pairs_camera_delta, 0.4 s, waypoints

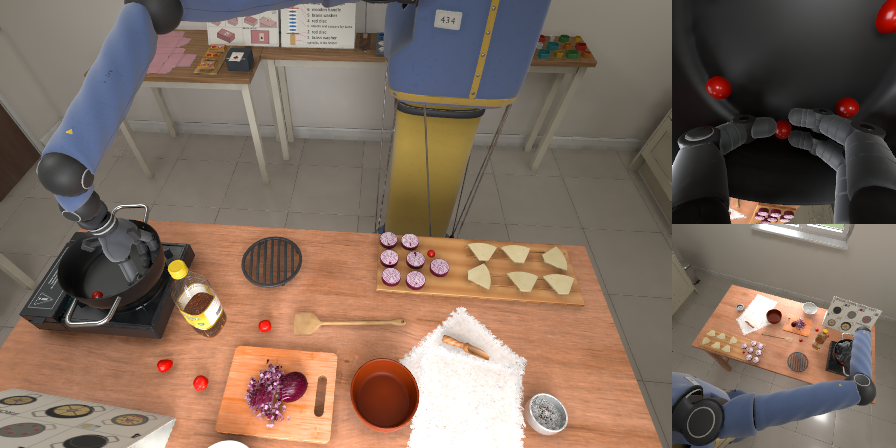R -488 118 1031, 22 62 76, -14 -75 65, 13, tips 0 -20 159, 15 15 159, -15 17 161. Base. Camera 970, -3 -64 -77

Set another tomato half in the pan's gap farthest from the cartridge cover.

position x=+0 y=-1 z=+0 rotation rx=-0.2 ry=+0.0 rz=+0.2 grip=-1 index index_x=+0 index_y=+0 index_z=+0 middle middle_x=+0 middle_y=+0 middle_z=+0 | base forward=+0 left=+0 turn_left=+0.0
